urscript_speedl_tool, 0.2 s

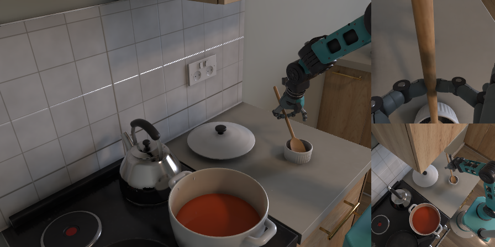R 325 600 1042, -4 93 37, 98 -2 18, 5, tips 0 -13 107, 19 73 119, 0 7 109, -19 65 122. Camera 693, -3 50 86, 100 5 0

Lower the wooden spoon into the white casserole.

speedl(in_tool([0.014, 0.001, 0.022, 0.01, -0.45, 0.00]), a=5)
rq_move(255)
set_thumb([0.000, 0.000, 0.000])
set_index([0.000, 0.000, 0.000])
set_middle([0.000, 0.000, 0.000])
set_ring([0.000, 0.000, 0.000])
